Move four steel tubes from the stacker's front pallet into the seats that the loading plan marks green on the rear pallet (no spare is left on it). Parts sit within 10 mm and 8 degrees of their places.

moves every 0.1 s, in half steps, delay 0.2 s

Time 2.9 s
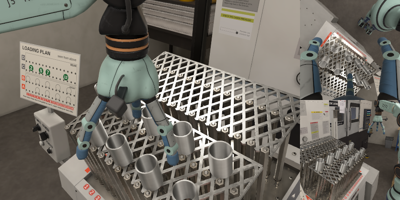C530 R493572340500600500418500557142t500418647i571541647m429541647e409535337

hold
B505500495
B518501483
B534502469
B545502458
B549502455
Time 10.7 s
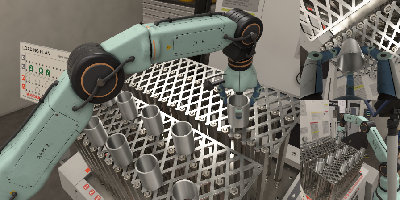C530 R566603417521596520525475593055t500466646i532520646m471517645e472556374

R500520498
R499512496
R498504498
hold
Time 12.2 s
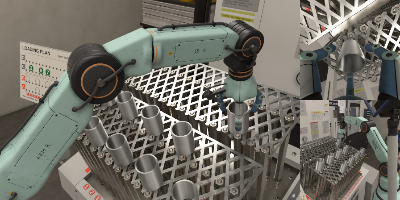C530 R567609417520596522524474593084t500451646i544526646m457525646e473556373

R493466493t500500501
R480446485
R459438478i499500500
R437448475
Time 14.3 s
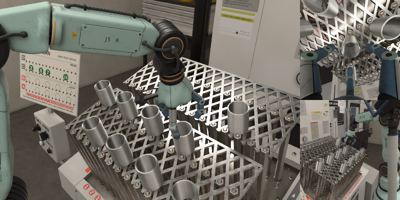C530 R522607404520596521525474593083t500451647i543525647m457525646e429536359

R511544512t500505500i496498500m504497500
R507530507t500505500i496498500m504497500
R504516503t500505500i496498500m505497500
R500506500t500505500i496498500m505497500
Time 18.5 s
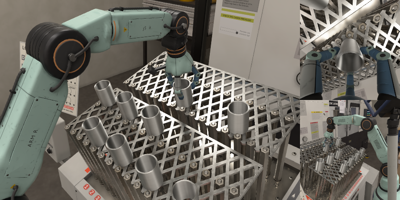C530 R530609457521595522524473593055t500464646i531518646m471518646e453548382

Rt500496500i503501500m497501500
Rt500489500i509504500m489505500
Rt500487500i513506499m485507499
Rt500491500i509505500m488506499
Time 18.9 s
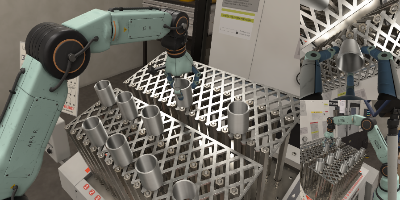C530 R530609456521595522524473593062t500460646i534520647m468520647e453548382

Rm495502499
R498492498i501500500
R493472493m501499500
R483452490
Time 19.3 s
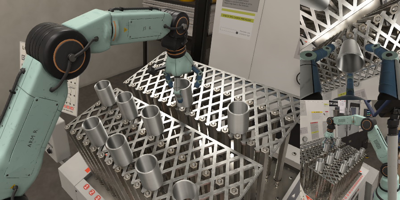C530 R530609456520595522525473593086t500449646i544526647m455526646e453548382

R468438485
R448442483
R423468485
R409496489498500500500
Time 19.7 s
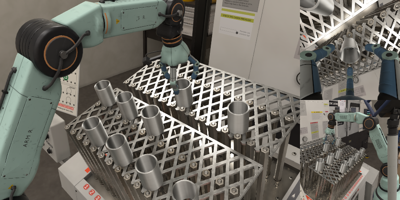C530 R524598454521595522525473593085t500449646i544525646m456525646e450546380

R406514493
R408524493
R408526493
R408526495
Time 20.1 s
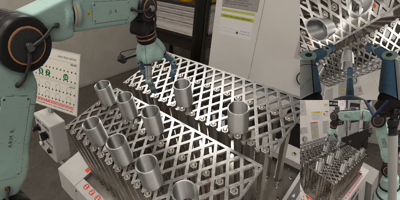C530 R505598451522595521524473593085t500449646i544525646m456525646e438539371

R412524496
R424522495498500502500
R440518496
R458512498
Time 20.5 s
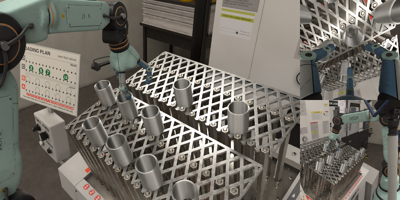C530 R485603450522595521524474593085t500449646i544525646m456525646e429536362

R478506499
R492502499
hold
hold
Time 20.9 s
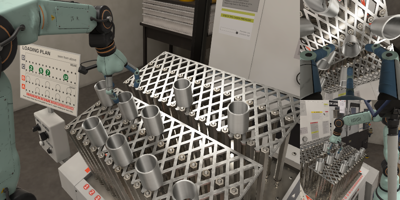C530 R477606450521596520525474594085t500449646i544525646m456525646e427535358

R505520509t500503500i498499500m502499500
R508542515t500505500i495498500m505497500
R512552518500500502500
R512554514t500505500i496498500m504497500
R509544509t500505500i496497500m504498500
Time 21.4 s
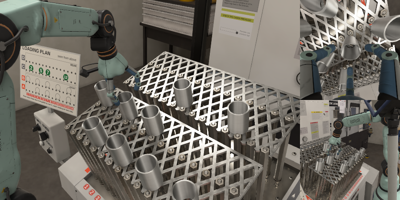C530 R478610451521596520525475594081t500452646i542524646m458524646e428536360

R505532507i496497500m504498500
R503516505t500504500i496497500m504498500
Rt500504500i496498500m504498500
Rt500504500i496498500m504498500
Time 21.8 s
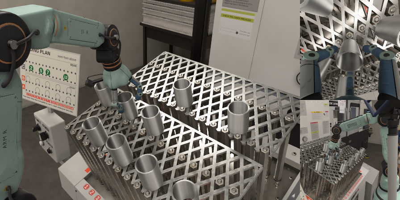C530 R480620454520596520525475594070t500458646i537521646m463521646e431537365

Rt500504500i496498500m504498500
Rt500504500i496498500m504498500
Rt500499500i496498500m499500500
Rt500501500i499499500m501499500
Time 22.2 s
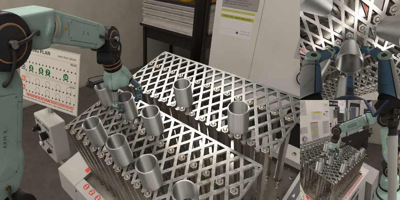C530 R480620454520596520525475594060t500462646i533519646m467519646e431537365

Rt500514496i483490494m518489494
Rt500528490i468482484m534480484
Rt500535484i459477474m542476474
Ri462478475m539477475
R500496498
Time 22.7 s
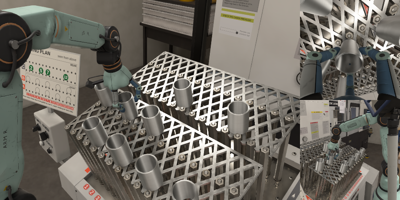C530 R480620454520596520525475594051t500466646i528516645m470517646e431537365

R498488498
R501466496
R506444499i463480476
R536442515
R570446536
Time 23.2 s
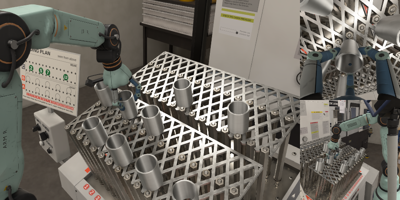C530 R480618454520596520525475594050t500467645i528515645m471517645e430537364

R588456549
R592466551
R588472549
R584474546i461480476m538475475
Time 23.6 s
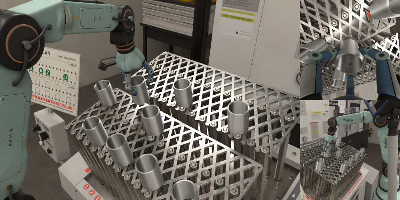C530 R493606460519596520525475594051t500466645i528515645m471518646e436539373

R567486538
R549498527
R522502515
R505500505
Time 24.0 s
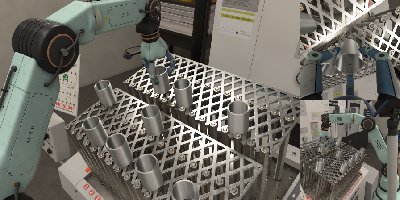C530 R511602470519596520525476594052t500466645i528516645m469518646e448548387

R500500500
hold
hold
hold
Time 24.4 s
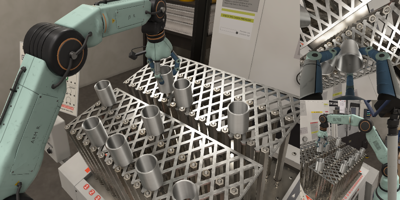C530 R514603472520596520525475594054t500465645i528517646m468518646e450550389

R498510498502500498500
R498524500
R498524498503500496500
R498520498
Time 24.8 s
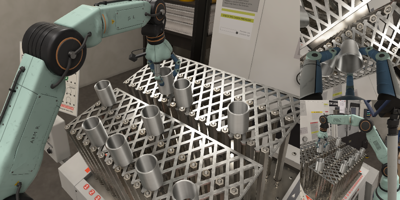C530 R514605472520596521525474593055t500465645i528517646m468518646e449550389

R498512498t500533485m542475473
R498504498
hold
hold
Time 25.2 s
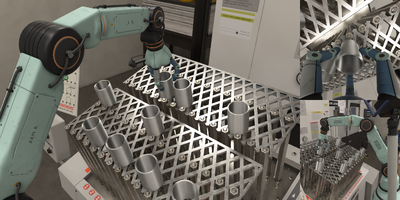C530 R514609472522595522524473593055t500465645i528518646m467519646e448549388

R498504498t500525491i470482484m534479483
R498502498t500509498i489493497m513492497
Rt500499500i501500500m499500500
Rt500497500i502501500m498501500
Rt500495500i504502500m497502500
Rt500485501i515507500m490505500
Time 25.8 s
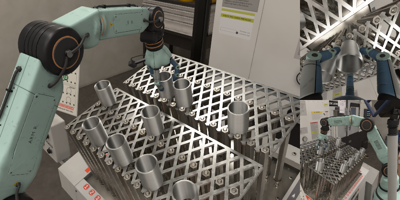C530 R514609472522595522524473593059t500464646i530519646m465520647e448548387

Rt500488501m489506499
Ri510504500m493504499
Ri503501500m499501500
R496486497
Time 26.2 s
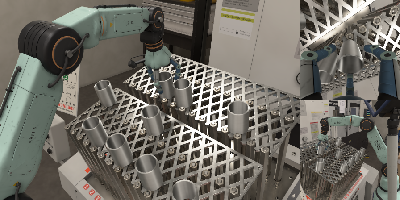C530 R514609472522595522524473593081t500452646i541524647m457525647e448548387

R491462493
R475442488
R453436487
R426450492498500502500
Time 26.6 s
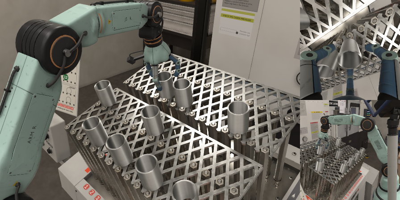C530 R512604471522595522524473593085t500450647i544525647m456526647e447548386

R407482499
R400508506
R400520508
R402524509500500502500
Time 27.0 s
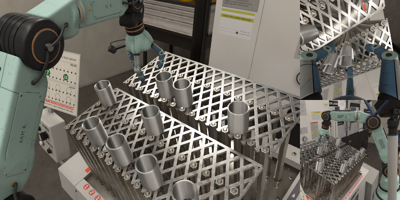C530 R495596470522595521524474593085t500450647i544525647m456526647e440543381

R398524510
R400524510
R404524509
R416520509
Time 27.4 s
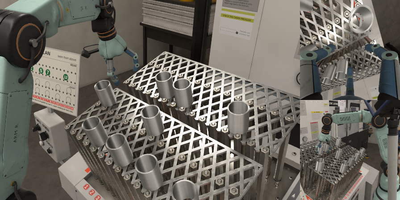C530 R473601472522595521525474593085t500450647i544525647m456526647e433540376

R436514507
R459510504499500504500
R482506501
hold
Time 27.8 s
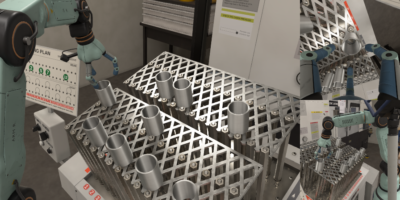C530 R456605474521595521525474593085t500450647i544525647m456526647e430539374

hold
hold
R503522506t500505500i496497500m504497500
R507544511
R510554514498500500500t500505500i496498500m504497500
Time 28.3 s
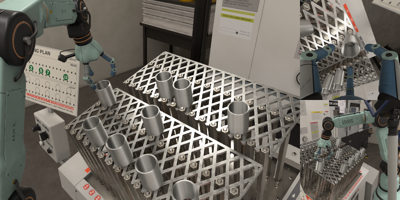C530 R455606474520596521525474593085t500450647i544525647m456526647e429539374

R512554514t500505500i496498500m504498500
R511544512t500505500i496498500m504498500
R507530507t500505500i496498500m505498500
R502516502t500505500i496498500m505497500
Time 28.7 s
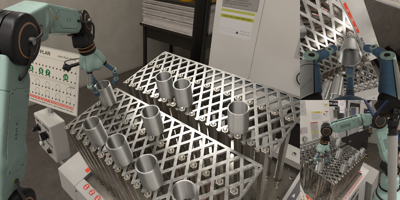C530 R457617476520596520525475594074t500456647i539523647m460523647e430540379

R500506500t500505500i496498500m505497500
Rt500505500i496497500m505497500
Rt500501500i496497500m501500500
Ri496497500
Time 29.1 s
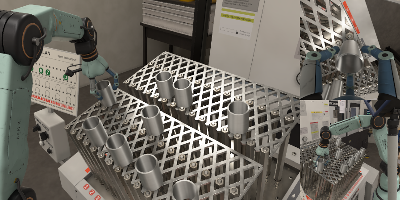C530 R457621477520596520525475594063t500462647i535520647m466520647e431541381

Ri495498500
Rt500514496i484491495m518489494
Rt500528490i469483485m534480484
Rt500537482i459477473m544474472
R500496500t500536483
R498488498m542474473
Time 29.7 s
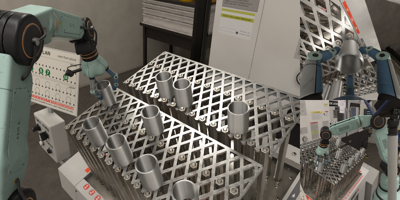C530 R457621477520596520525475594055t500464646i530517646m468519646e431541381

R501464496
R506444499
R536442515
R570446536
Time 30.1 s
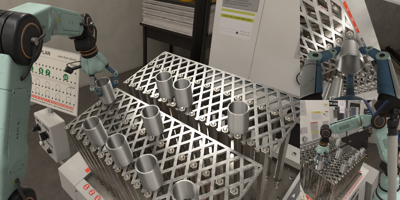C530 R458616477520596520525475594055t500465646i530517646m468519646e431541380

R588458549
R592464551502498498500
R588468549
R582474546
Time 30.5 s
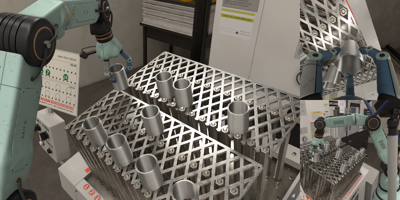C530 R473606485520596520525476594055t500465646i530517646m468519646e435544387

R567488540
R548500529
R524502513
R508500503
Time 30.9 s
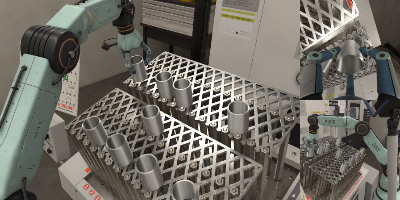C530 R489603494520596520524475594055t500465646i530517646m468519646e443554400

hold
hold
R504504501
R510512501
